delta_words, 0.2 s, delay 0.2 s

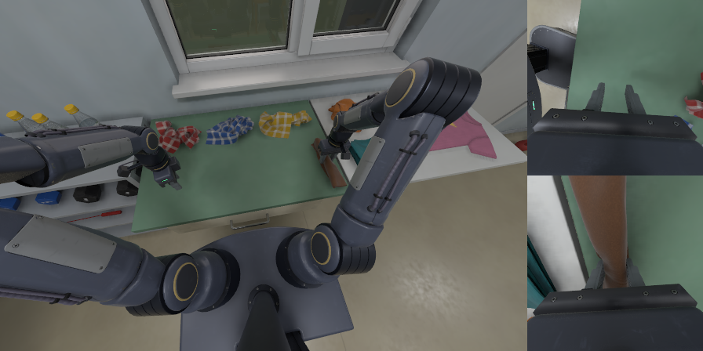R 283 652 453, 0 100 0, -98 0 -18, 36. L -312 560 293, 0 100 0, -43 0 91, 36. Base. Head -10 60. Camera 1432, 0 87 50, 100 0 0

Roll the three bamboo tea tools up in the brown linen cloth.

R left 6 down 1 near 1 tipaway 0 close 2 L right 0 B500500500
